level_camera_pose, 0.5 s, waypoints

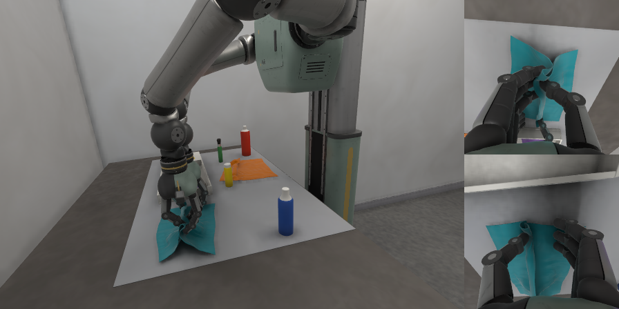R -166 369 675, 0 100 0, 97 -1 22, 40, tips 0 -30 145, 23 28 147, 0 28 147, -23 27 147. L -147 331 498, 1 100 0, -98 1 -22, 0, tips 0 5 143, 23 -2 144, 0 -12 147, -23 -4 145. Base. Camera 394, -2 30 95, 100 8 0
R459592419500600500597499522040t500500500i500500500m500500500r500500500 L463583375501600500402501478000t500500500i500500500m500500500r500500500 B500500500

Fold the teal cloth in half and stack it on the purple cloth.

R459595419501600500597499522048t500497500i500504500m500504500r500504500 Lt500492497m500511496r500501499
